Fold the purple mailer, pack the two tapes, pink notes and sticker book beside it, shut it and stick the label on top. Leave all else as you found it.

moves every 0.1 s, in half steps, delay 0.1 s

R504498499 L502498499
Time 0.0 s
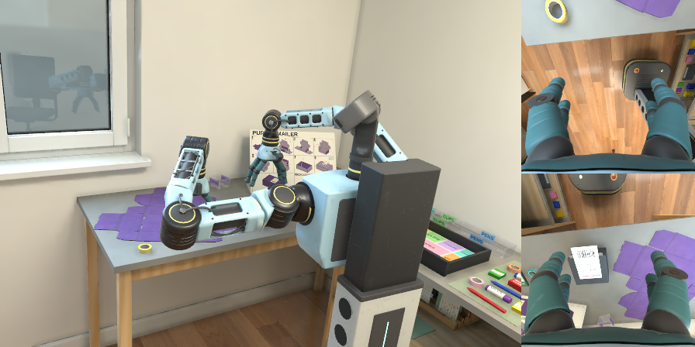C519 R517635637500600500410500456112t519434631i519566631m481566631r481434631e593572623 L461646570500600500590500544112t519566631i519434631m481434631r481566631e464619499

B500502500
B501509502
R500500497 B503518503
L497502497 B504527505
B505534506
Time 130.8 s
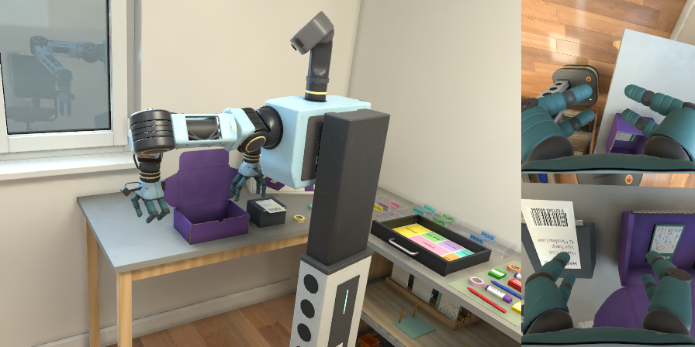C519 R504657655499600500417499445102t518441631i519559631m481559631r481441631e573603682 L429650566500600500432500573036t519526610i519474610m481474610r481526611e447563499

R649502591
R649506594
R648512595499498498500
R646518597499496498500
R643522596
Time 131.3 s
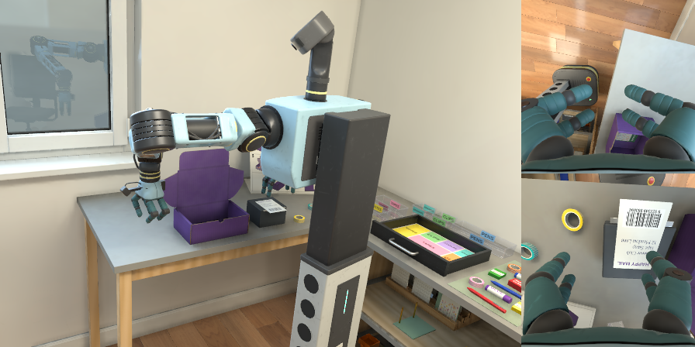C519 R534658674499600499418499443102t518441631i519559631m481559631r481441631e606591685 L429650566500600500432500573036t519526610i519474610m481474610r481526611e447563499

R642526598
R639530598502498499500
R639532598502496499500
R637534599
R639534598502496499500
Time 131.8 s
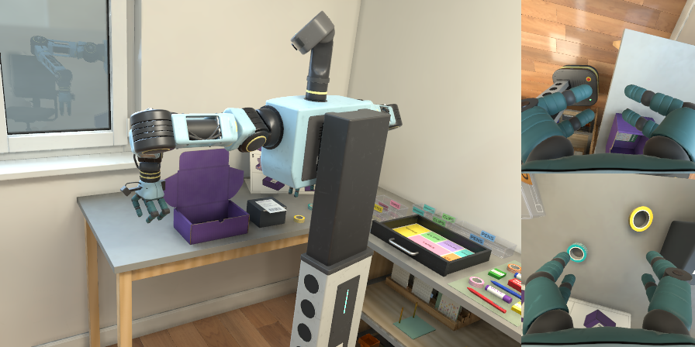C519 R562664695499600499419499441102t518441631i519559631m481559631r481441631e628577677 L429650566500600500432500573036t519526610i519474610m481474610r481526611e447563499

R637534599
R637534599
R639534598502498499500
R639534598502496499500
R641532596
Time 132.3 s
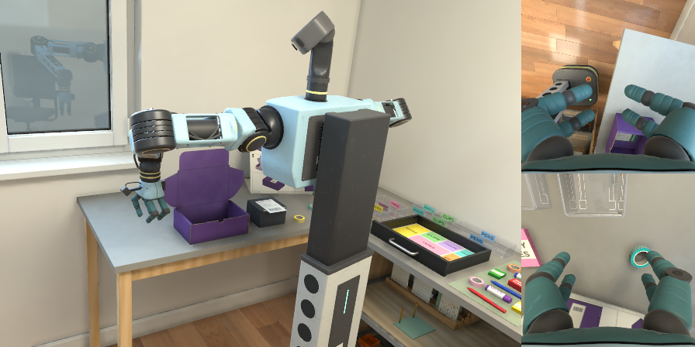C519 R590671716499600499420499439102t518441631i519559631m481559631r481441631e633571673 L429650566500600500432500573036t519526610i519474610m481474610r481526611e447563499

R639530595
R641526593
R641520593503498497500
R618514576
R574508545
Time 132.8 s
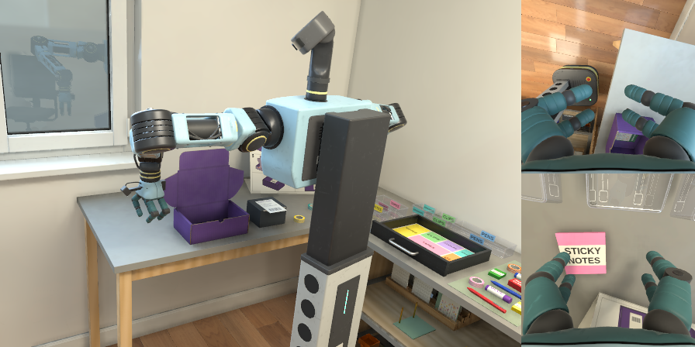C519 R619677736499600499421499438102t518441631i519559631m481559631r481441631e630576675 L429650566500600500432500573036t519526610i519474610m481474610r481526611e447563499

hold
hold
hold
R499498498501500502500
hold
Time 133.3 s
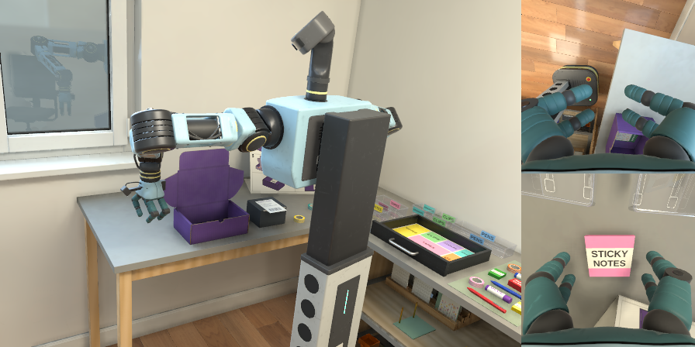C519 R625678740500600500422500438102t518441631i519559631m481559631r481441631e627580677 L429650566500600500432500573036t519526610i519474610m481474610r481526611e447563499

hold
R499500498500500500500
R500502497t500506500i500495500m500495500r500505500
R500514497
R503528497t500506500m500495500r500505500
R503538497t500506500i500496500m500495500r500505500
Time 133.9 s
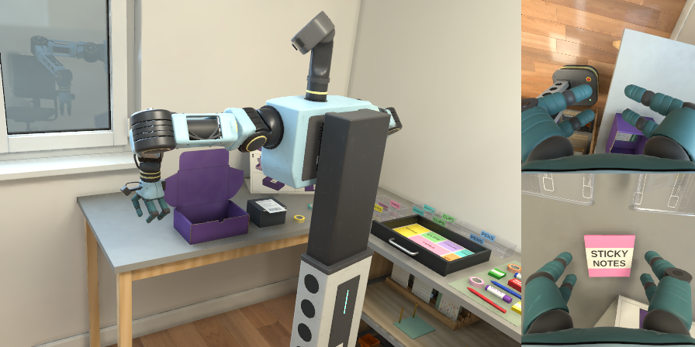C519 R625678740500600500422500438095t518445631i519556631m481556631r481444631e627581677 L429650566500600500432500573036t519526610i519474610m481474610r481526611e447563499

R505540496t500506500i500496500m500495500r500505500e478528511
R503528495t500506500i500496500r500505500
R502514496t500506500i500496500m500495500r500505500
Rt500506500i500496500m500495500r500505500
R499504498500502500500t500506500i500495500m500495500r500505500
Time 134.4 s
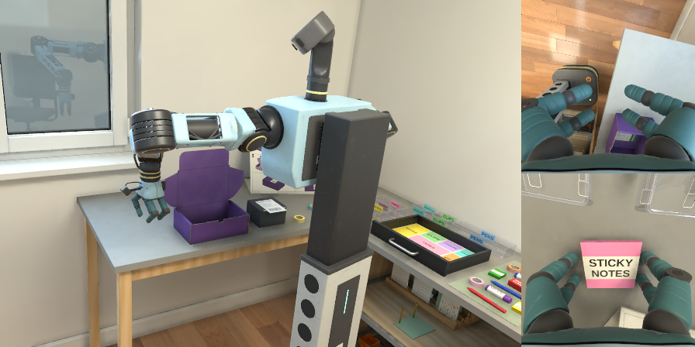C519 R626685740500600500422500438082t518453631i519551631m481550631r481450631e624585678 L429650566500600500432500573036t519526610i519474610m481474610r481526611e447563499

Rt500506500m500495500r500506500
Rt500506500i500495500m500495500r500506500
Rt500506500i500495500m500495500r500506500
Rt500501500i500495500m500499500r500506500
R500504497i500499500r500506500
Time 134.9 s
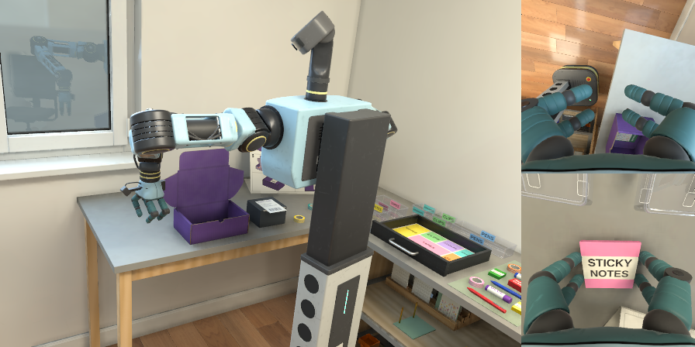C519 R626685740500600500421500438073t518458630i519548631m481547631r481456631e624585678 L429650566500600500432500573036t519526610i519474610m481474610r481526611e447563499

Rr500506500
Rt500507500i500490500m500490500r500509500
Rt500513500i500480500m500480500r500518499
Rt500519498i500472498m500472498r500526497
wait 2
R495472494
R480442488
R446426472
R409430454
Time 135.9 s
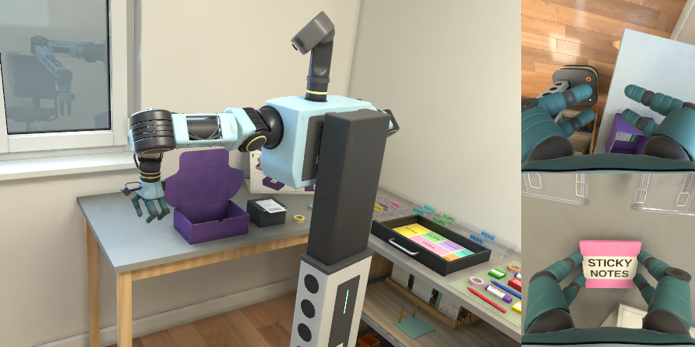C519 R625682740500600500421500438070t518460630i519546631m481545631r481459631e626582677 L429650566500600500432500573036t519526610i519474610m481474610r481526611e447563499

R379440437500502500500
R363450427
R359456419498502501500
R358460415498502501500
R362462412
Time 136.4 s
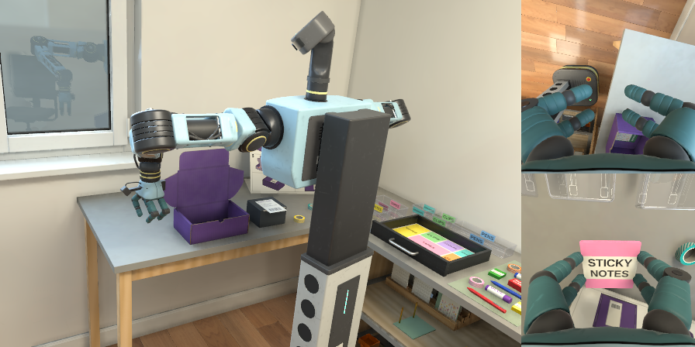C519 R602670728501600500421501439070t518460630i519546631m481545631r481459631e633571673 L429650566500600500432500573036t519526610i519474610m481474610r481526611e447563499

R362464410500504503500
R364468406
R364470403
R365474401498502501500
R367476400
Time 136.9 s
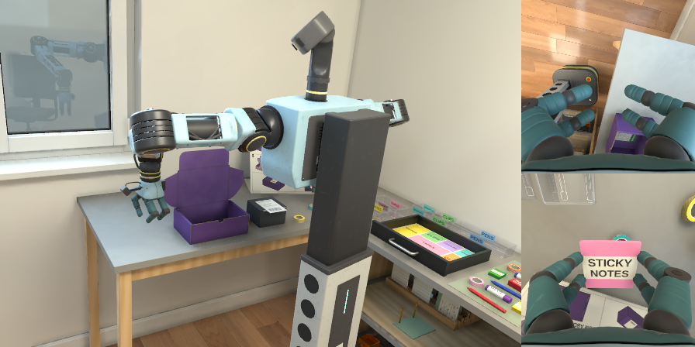C519 R574663709500600500419500441070t518460630i519546631m481545631r481459631e632572674 L429650566500600500432500573036t519526610i519474610m481474610r481526611e447563499

R368478399498504501500e443548538
R370480398
R370482398
R370486398500502500500
R370488398
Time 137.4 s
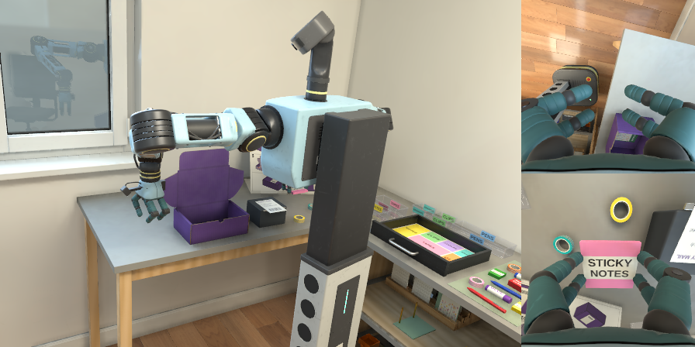C519 R547659688500600500418500443070t518460630i519546631m481545631r481459631e620582682 L429650566500600500432500573036t519526610i519474610m481474610r481526611e447563499

R370492398500504503500
R370494398
R370496398
R368500399500502500500e349550491
R367502400500502500500
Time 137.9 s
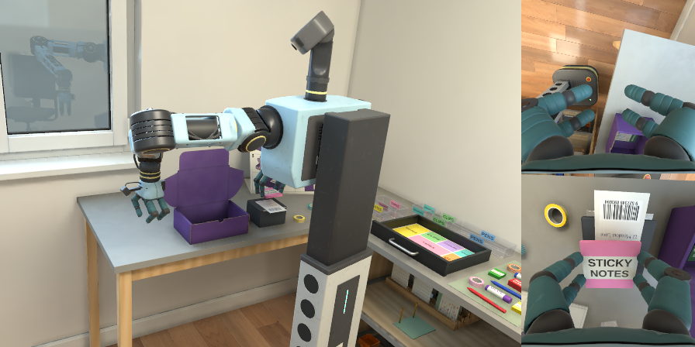C519 R520658667500600500417500444070t518460630i519546631m481545631r481459631e594597686 L429650566500600500432500573036t519526610i519474610m481474610r481526611e447563499

R367504403
R365508404500502503500
R363510408500502503500
R364514413500502503500
R374526421
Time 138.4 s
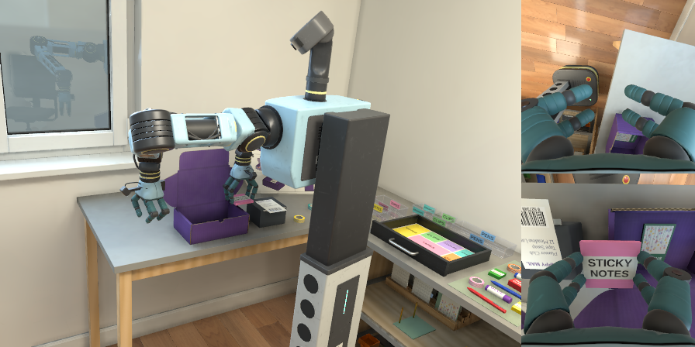C519 R492659647501600500416501446070t518460630i519546631m481545631r481459631e562604677 L429650566500600500432500573036t519526610i519474610m481474610r481526611e447563499

R389544433
R424574456
R459600477
R486604493
R498590501
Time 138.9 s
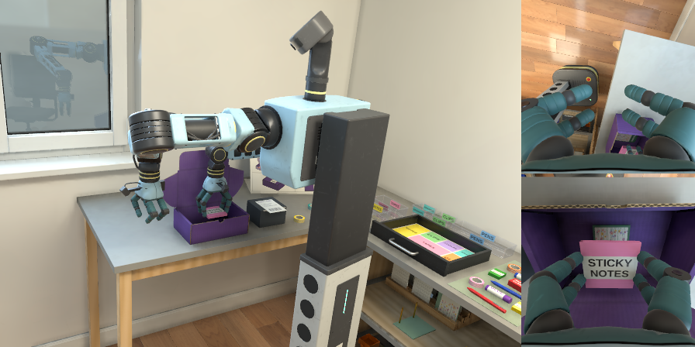C519 R471670634501600500416501446070t518460630i519546631m481545631r481459631e542606661 L429651566500600500432500573036t519526610i519474610m481474610r481526611e447563499

R504560502
hold
hold
hold
hold
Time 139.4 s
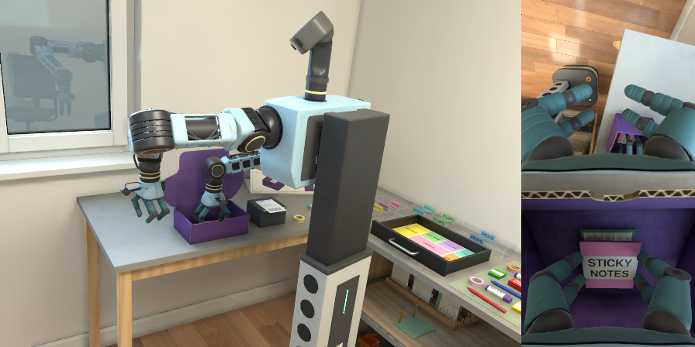C519 R470682634500600500416500446070t518460630i519546631m481545631r481459631e542610657 L429650566500600500432500573036t519526610i519474610m481474610r481526611e447563499

hold
Rt500508500i500486500m500486500r500513499
Rt500499500i500499500m500499500r500499500
Rt500498500i500502500m500502500r500498500
Rt500496500i500504500m500504500r500496500
Rt500488500i500510500m500510500r500490500
Rt500488500i500510500m500511500r500489500
Rt500492500i500505500m500505500r500492500
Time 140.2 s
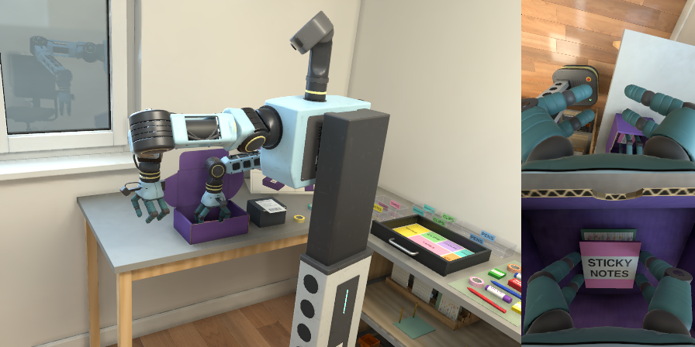C519 R470682634500600500416500446080t518454631i519550631m481549631r481454631e542610657 L429650566500600500432500573036t519526610i519474610m481474610r481526611e447563499

Ri500499500m500499500
Rm500497500
hold
R503472500t500501500e497486513
R501426502
R514392504500494500500
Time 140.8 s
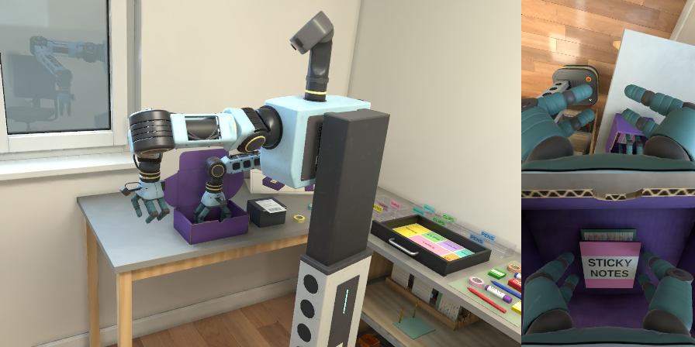C519 R470681634500600500416500446091t518446631i519554631m481553631r481447631e542610657 L429650566500600500432500573036t519526610i519474610m481474610r481526611e447563499

R537384510500482500500
R573400525500464500500
R608428542500446500500
R632452561500434500500
R644468572500430497500
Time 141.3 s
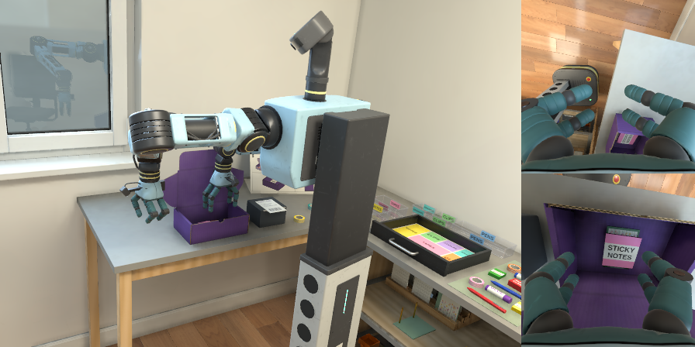C519 R482660639498600500429499429090t518447631i519554631m481553631r481447631e555603674 L429650566500600500432500573036t519526610i519474610m481474610r481526611e447563499

R645478582500430497500
R644486588500432497500e644454562
R641492593500432497500
R639498598500434497500
R636506600500436497500
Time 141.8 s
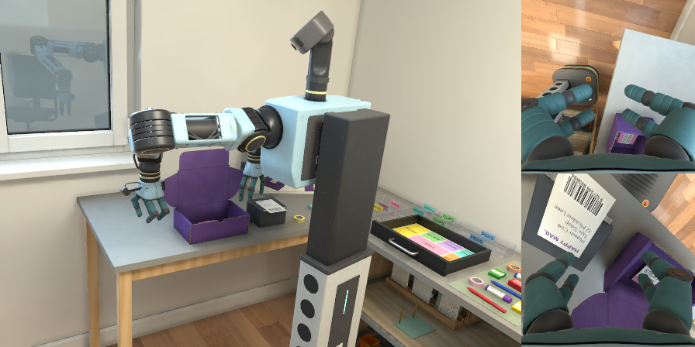C519 R507657655498600500466500406090t518447631i519554631m481553631r481447631e578597686 L429650566500600500432500573036t519526610i519474610m481474610r481526611e447563499

R634512601500438497500
R633518603500438497500
R632524601500440497500
R630532600502440499500
R629538598502440499500
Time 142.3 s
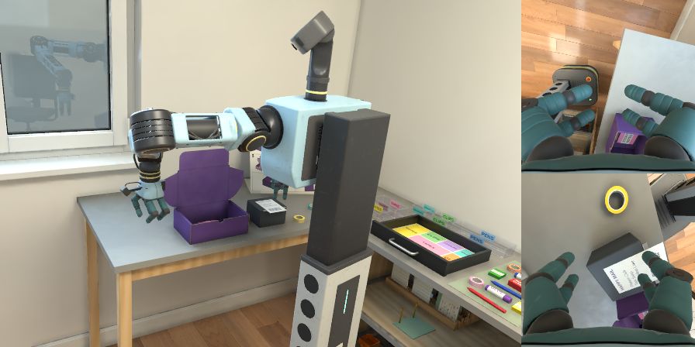C519 R534659676499600499510499401090t518447631i519554631m481553631r481447631e608586686 L429650566500600500432500573036t519526610i519474610m481474610r481526611e447563499

R628546597500442500500
R626554595502446499500
R625562591503456500500
R624568586503470500500
R605560569
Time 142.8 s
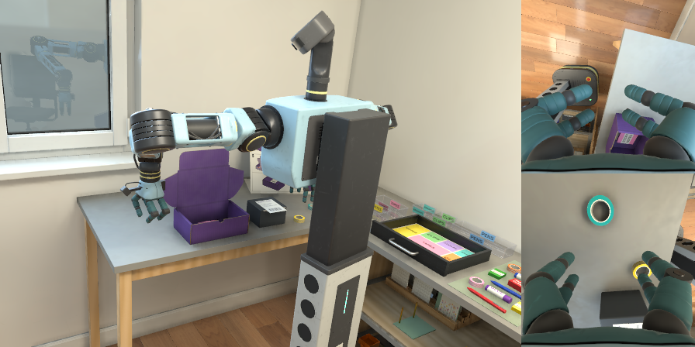C519 R562671698500600499549499413090t518447631i519554631m481553631r481447631e626578678 L429650566500600500432500573036t519526610i519474610m481474610r481526611e447563499

R567538543502492499500
hold
hold
hold
hold
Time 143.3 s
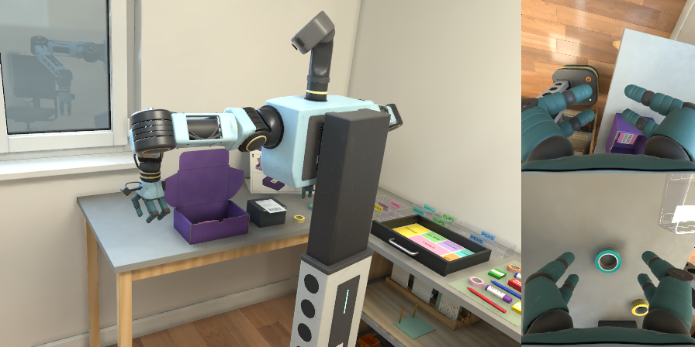C519 R573677706500600499554499416090t518447631i519554631m481553631r481447631e628577677 L429650566500600500432500573036t519526610i519474610m481474610r481526611e447563499

hold
hold
R499498498
R497498497
hold
hold
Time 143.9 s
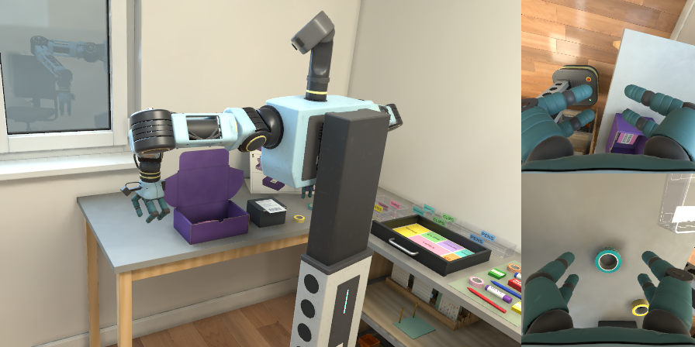C519 R573677706500600500554500416090t518447631i519554631m481553631r481447631e628577677 L429650566500600500432500573036t519526610i519474610m481474610r481526611e447563499

hold
R500502497t500506500i500495500m500495500r500506500
hold
R502504499t500506500i500495500m500495500
R502504499t500506500i500495500m500495500r500506500
R502504499t500506500i500495500m500495500r500506500
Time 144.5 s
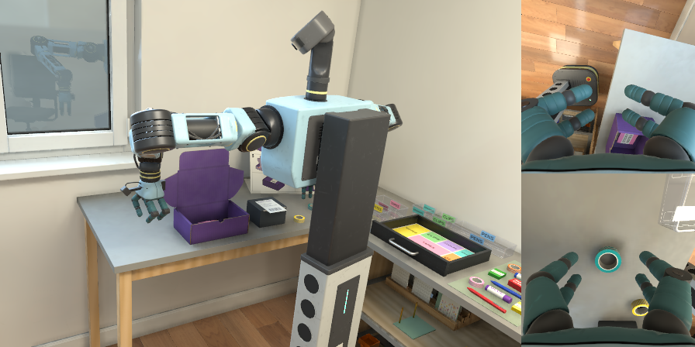C519 R572678705500600500554500416080t518453631i519549631m481549631r481452631e627578677 L429650566500600500432500573036t519526610i519474610m481474610r481526611e447563499

R500504497t500506500i500495500m500495500r500506500
R499504498t500506500i500495500m500495500r500506500
R499504498t500506500i500495500m500495500r500505500
R500504500t500505500i500495500m500495500r500505500
R502508499t500505500i500495500m500495500r500505500
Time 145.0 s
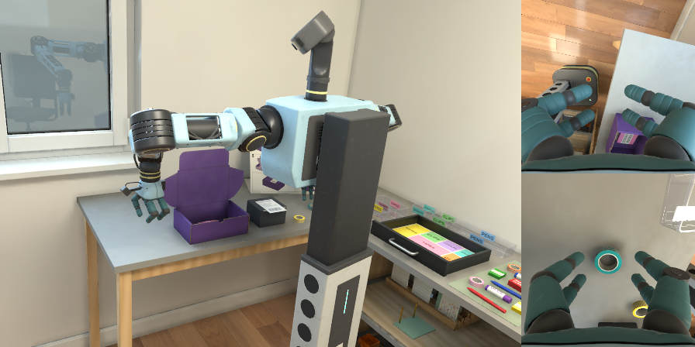C519 R572679705500600500554500416065t518461631i519543631m481543631r481459631e627578678 L429650566500600500432500573036t519526610i519474610m481474610r481526611e447563499

R502524499t500505500i500495500m500495500r500505500
R500538497t500505500i500495500m500495500r500505500
R502534499t500505500i500495500m500495500r500505500
Rt500505500i500495500m500495500r500505500
R502508499t500504500i500495500m500495500r500505500
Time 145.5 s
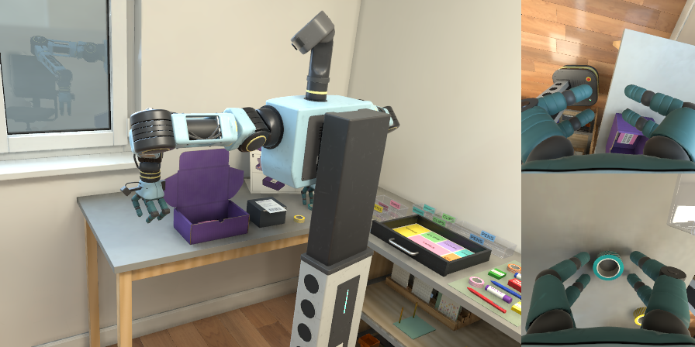C519 R572684705500600499554499416052t518469631i519536631m481536631r481465631e625580679 L429650566500600500432500573036t519526610i519474610m481474610r481526611e447563499

Rt500505500i500495500m500495500r500505500
Ri500495500m500495500r500505500
Rt500504500i500495500m500495500r500505500
Rt500504500i500495500m500495500r500505500
Rt500504500i500495500m500495500r500505500
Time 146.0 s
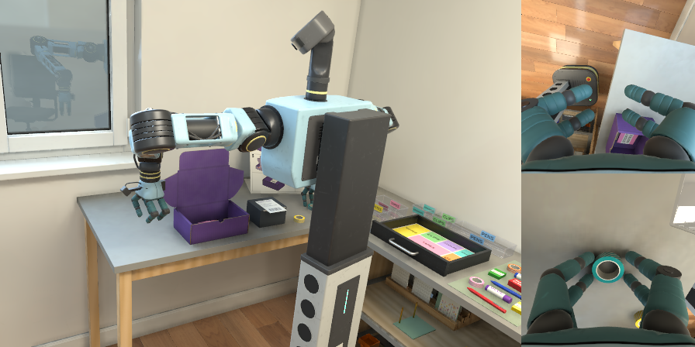C519 R572684705500600500554500416039t518475631i519530631m481530631r481470631e625581679 L429650566500600500432500573036t519526610i519474610m481474610r481526611e447563499

Rt500504500i500495500m500495500r500505500
Rt500504500i500495500m500495500r500499500
Rt500504500i500495500m500495500r500499500
Rt500504500i500495500m500495500
Rt500504500i500495500m500495500
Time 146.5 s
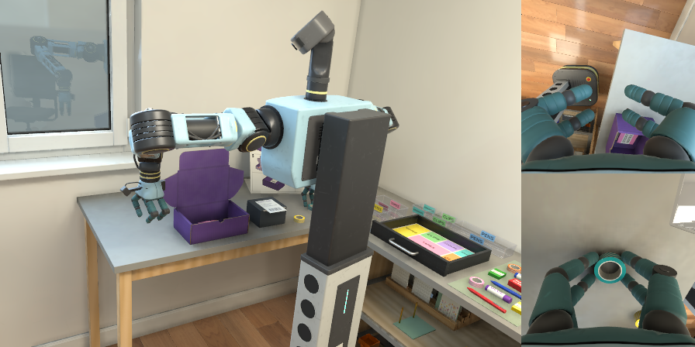C519 R572684705500600500554500416029t518480631i519525631m481526631r481472631e625581679 L429650566500600500432500573036t519526610i519474610m481474610r481526611e447563499

Rt501500500i500499500m500499500r500501500
R499484498t500505498i500491497m500490497r500510498
R493448495t500511496i500482494m500482494r500519495
R471422478t500513495i500480493m500481493r500520494
R435414447t500511496i500486496m500486496r500511497
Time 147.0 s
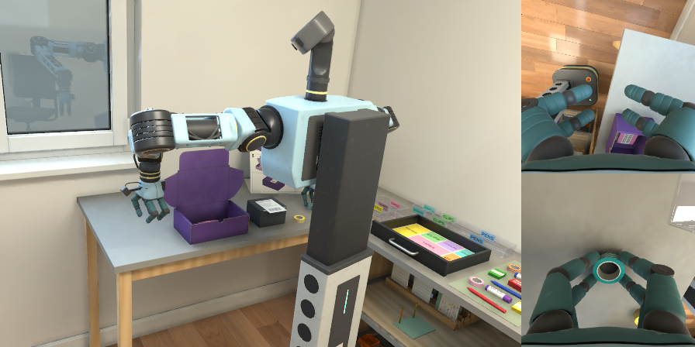C519 R571680705500600500554500416021t519482630i519520630m481521630r481479630e627578678 L429650566500600500432500573036t519526610i519474610m481474610r481526611e447563499

R402420423t500512496i500485495m500485495r500513496
R383428407t499511496i500485494m500482493r500516494e464512525
R377432402i500484493m500480492r500518493
R376438398
R374444397i500485494
